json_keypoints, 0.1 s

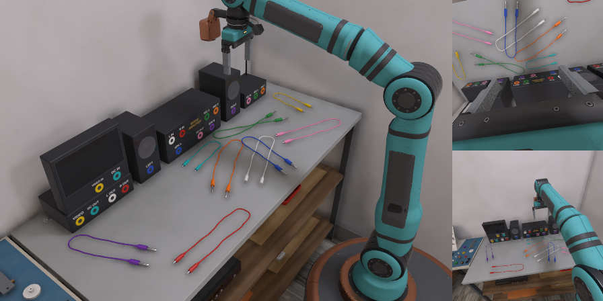R 644 3 377, 0 0 -100, 0 100 0, 110. Camera -19 1035 955, 45 -66 -60, -83 -56 -2
{"arm": {"points": [644.0, 2.8, 496.9, 643.8, -62.2, 376.9, 643.9, 67.8, 376.8]}}

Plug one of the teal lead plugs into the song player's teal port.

{"arm": {"points": [644.0, 2.8, 496.9, 643.9, -42.2, 376.9, 643.9, 47.8, 376.8]}}
